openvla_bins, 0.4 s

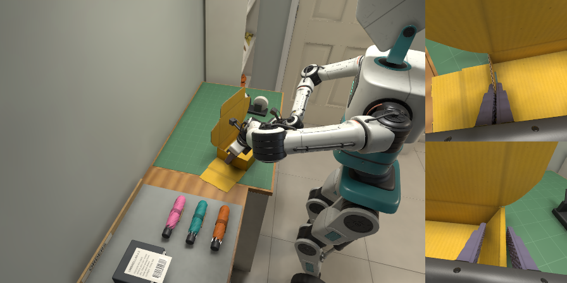R 174 -52 1304, -69 8 72, 60 -50 62, 44. L 70 85 1167, -32 53 78, 60 -52 61, 3. Base. Camera 851, 1 -75 -66

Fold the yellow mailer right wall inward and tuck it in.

124 126 133 132 123 122 8 128 128 128 128 128 128 10 128 128 128
